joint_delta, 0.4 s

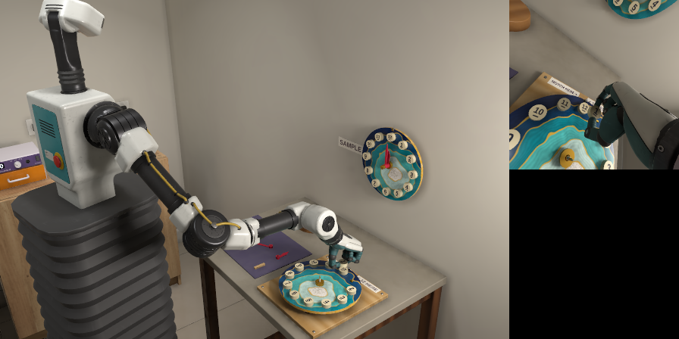R joints 3 48 78 41 -49 11, 439 -576 874, -1 0 -100, 96 -29 -1, 12, tips 17 28 106, 17 65 108, 6 45 62, -10 42 56, -22 42 51. Torso joints 440. Base. Camera -584 -1231 1729, 65 64 -41, 69 -72 -4

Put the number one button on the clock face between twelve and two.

R553529387674517249488t501510495i502488494m500500500r500500500l501500500
